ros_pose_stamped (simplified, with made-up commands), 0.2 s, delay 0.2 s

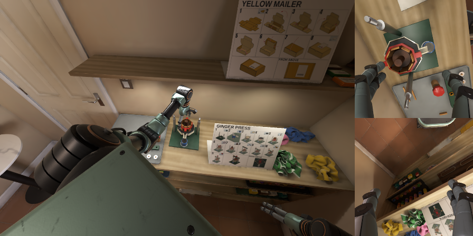R 421 -270 1035, 25 0 -97, 0 100 0, 126, tips 0 -75 146, 12 74 147, -12 74 147. L 551 378 1076, 3 -1 -100, -97 -22 -3, 111, tips 0 64 146, 12 -63 147, -12 -63 147. Base. Head 41 48. Camera 114 52 1705, 50 44 -74, 66 -75 0
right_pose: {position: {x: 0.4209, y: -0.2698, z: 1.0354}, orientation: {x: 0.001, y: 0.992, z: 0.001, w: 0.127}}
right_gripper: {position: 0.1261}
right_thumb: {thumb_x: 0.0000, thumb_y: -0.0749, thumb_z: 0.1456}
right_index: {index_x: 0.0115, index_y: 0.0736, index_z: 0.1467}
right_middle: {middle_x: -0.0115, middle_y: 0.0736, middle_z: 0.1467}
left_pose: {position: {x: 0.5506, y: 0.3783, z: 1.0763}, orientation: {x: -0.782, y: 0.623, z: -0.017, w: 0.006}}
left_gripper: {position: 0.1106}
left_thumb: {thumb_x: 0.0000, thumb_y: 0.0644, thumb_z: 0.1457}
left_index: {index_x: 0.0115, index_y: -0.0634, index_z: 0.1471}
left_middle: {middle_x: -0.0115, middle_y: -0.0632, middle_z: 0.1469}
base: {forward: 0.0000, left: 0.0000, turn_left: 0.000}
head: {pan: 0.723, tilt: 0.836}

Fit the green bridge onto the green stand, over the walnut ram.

right_pose: {position: {x: 0.4201, y: -0.2695, z: 1.0358}, orientation: {x: 0.000, y: 0.992, z: 0.000, w: 0.128}}
left_pose: {position: {x: 0.4601, y: 0.4008, z: 1.0514}, orientation: {x: -0.797, y: 0.604, z: -0.015, w: 0.000}}
left_gripper: {position: 0.0868}
left_thumb: {thumb_x: 0.0000, thumb_y: 0.0551, thumb_z: 0.1458}
left_index: {index_x: 0.0115, index_y: -0.0472, index_z: 0.1470}
left_middle: {middle_x: -0.0115, middle_y: -0.0470, middle_z: 0.1469}
base: {forward: -0.0001, left: 0.0000, turn_left: 0.000}
head: {pan: 0.721, tilt: 0.837}
